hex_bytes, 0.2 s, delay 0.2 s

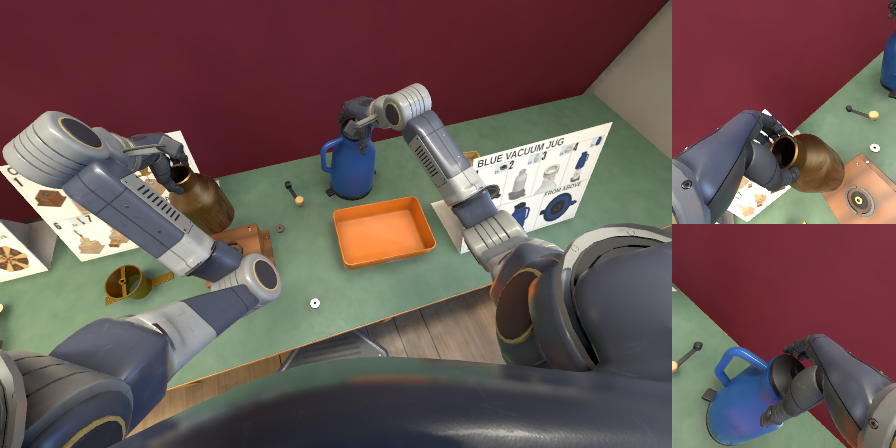R 44 514 548, -10 98 17, -49 -19 85, 96, tips 16 -12 123, 21 102 125, 4 106 125, -13 105 122, -28 104 102. L -325 433 340, -1 100 4, 14 4 -99, 49, tips 16 -16 124, 21 -80 125, 4 -80 126, -12 -74 122, -28 -75 109. Base. Head -10 62. Camera 751, 0 88 47, 100 0 0

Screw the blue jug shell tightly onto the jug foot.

9388E78226CC85771C0008008008008008008008008008008008008008008008007FB7FB804800800800A59800800800800800800800800800800800800800800800800800800800800
